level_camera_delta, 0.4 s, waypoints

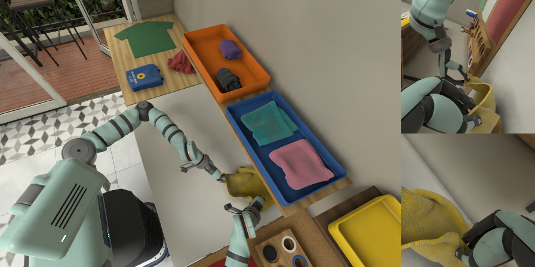R 236 830 148, 13 98 17, 76 -21 62, 1, tips 15 35 103, 17 49 105, 3 48 105. L 97 809 253, 45 89 11, -67 25 70, 0, tips 14 -34 104, 20 -48 105, 4 -46 104. Base. Camera 1696, 1 86 51, 100 -1 0

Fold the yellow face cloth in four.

R493496501499497500499t500515493i499486495m501496497 L490497498500500500499t501481491i498514494m499505497 B500500500
